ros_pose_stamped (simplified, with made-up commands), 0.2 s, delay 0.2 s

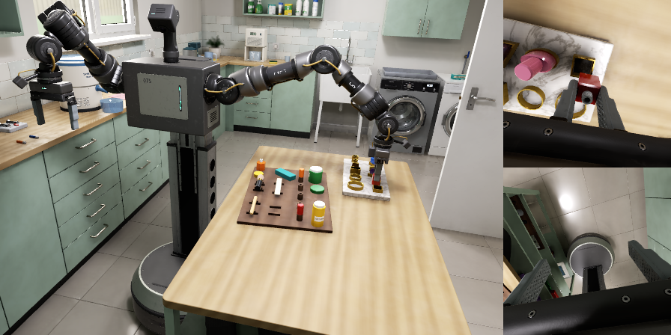R 585 -93 324, 0 0 -100, 0 -100 0, 110. L 72 851 87, 0 -1 -100, 100 4 0, 27. Base. Camera 1441 753 665, -88 -25 -40, -29 96 3
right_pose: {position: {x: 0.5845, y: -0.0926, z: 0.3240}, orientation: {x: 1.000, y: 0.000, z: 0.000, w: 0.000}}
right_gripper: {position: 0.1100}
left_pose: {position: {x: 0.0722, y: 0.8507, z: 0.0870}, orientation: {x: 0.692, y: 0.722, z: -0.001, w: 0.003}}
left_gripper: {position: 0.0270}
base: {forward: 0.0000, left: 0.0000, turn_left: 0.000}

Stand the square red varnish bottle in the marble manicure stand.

right_pose: {position: {x: 0.5852, y: -0.0931, z: 0.3236}, orientation: {x: 1.000, y: 0.000, z: 0.000, w: 0.000}}
left_pose: {position: {x: 0.0609, y: 0.8632, z: 0.0809}, orientation: {x: 0.685, y: 0.728, z: -0.002, w: -0.001}}
left_gripper: {position: 0.0000}
base: {forward: -0.0001, left: 0.0000, turn_left: 0.000}
